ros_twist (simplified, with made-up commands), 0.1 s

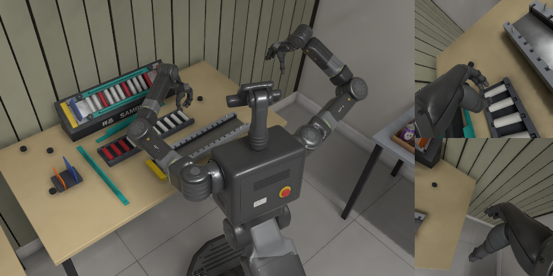R 474 -369 267, 0 0 -100, 100 0 0, 96, tips 15 -12 123, 21 106 124, 4 106 125, -13 107 122, -28 104 102. L 593 26 80, -6 19 -98, -30 93 20, 24, tips 15 -27 125, 24 -66 125, 6 -66 125, -10 -40 66, -21 -39 60. Base. Camera -657 584 1260, 61 -34 -71, -46 -89 3

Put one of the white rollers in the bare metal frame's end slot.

right_twist: {linear: {x: 0.000, y: 0.000, z: 0.000}, angular: {x: 0.00, y: 0.00, z: 0.00}}
right_gripper: {position: 0.096}
right_thumb: {thumb_x: 0.000, thumb_y: 0.000, thumb_z: 0.000}
right_index: {index_x: 0.000, index_y: 0.000, index_z: 0.000}
right_middle: {middle_x: 0.000, middle_y: 0.000, middle_z: 0.000}
right_ring: {ring_x: 0.000, ring_y: 0.000, ring_z: 0.000}
right_little: {little_x: 0.000, little_y: 0.000, little_z: 0.000}
left_twist: {linear: {x: -0.007, y: -0.005, z: -0.085}, angular: {x: 0.02, y: -0.02, z: -0.16}}
left_gripper: {position: 0.025}
left_thumb: {thumb_x: 0.000, thumb_y: 0.000, thumb_z: 0.000}
left_index: {index_x: 0.000, index_y: 0.000, index_z: 0.000}
left_middle: {middle_x: 0.000, middle_y: 0.000, middle_z: 0.000}
left_ring: {ring_x: 0.000, ring_y: 0.000, ring_z: 0.000}
left_little: {little_x: 0.000, little_y: 0.000, little_z: 0.000}
cmd_vel: {linear: {x: 0.000, y: 0.000}, angular: {z: 0.00}}
